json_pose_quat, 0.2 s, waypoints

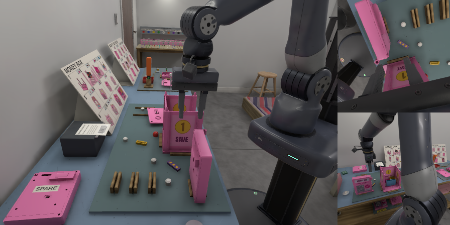R 475 -75 204, 0 -1 -100, 86 -51 0, 41. Base. Camera 797 305 443, -49 -75 -44, -84 53 4
{"arm": {"position": [0.475, -0.075, 0.204], "rotation": [0.003, 0.870, 0.494, -0.002], "gripper": 0.041}, "base": [0.000, 0.000, 0.000]}

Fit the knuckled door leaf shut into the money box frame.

{"arm": {"position": [0.480, -0.031, 0.204], "rotation": [0.000, 0.869, 0.494, 0.001]}}
